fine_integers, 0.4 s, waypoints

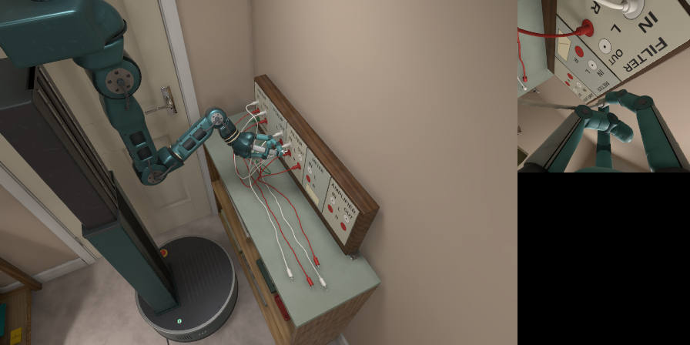R 480 -83 1096, 81 -54 -21, 30 9 95, 21, tips 0 29 106, 10 6 150, -13 7 152. Base. Camera 151 -727 1864, 23 59 -77, 92 -39 -2
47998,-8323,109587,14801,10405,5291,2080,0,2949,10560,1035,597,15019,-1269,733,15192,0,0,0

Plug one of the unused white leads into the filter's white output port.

50077,-8063,105074,15498,15266,6053,705,0,2940,10509,-526,-307,14022,436,-255,14151,17,0,-2
